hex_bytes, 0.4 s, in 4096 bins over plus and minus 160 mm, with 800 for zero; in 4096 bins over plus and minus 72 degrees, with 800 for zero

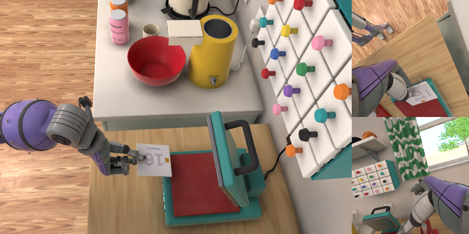R 2 462 16, 34 53 78, 93 -33 -18, 96, tips 15 -12 123, 21 106 124, 4 106 125, -13 107 122. L -37 739 343, 92 37 9, 34 -91 25, 0, tips 15 -41 124, 17 -54 125, 7 -45 63, -10 -43 56. Camera 838, 6 84 54, 100 -8 0

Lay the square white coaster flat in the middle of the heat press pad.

8008008008008008000008008008008008008008008008008008008005F9949B7288F82A805FFF800800800800800800800800800800800800
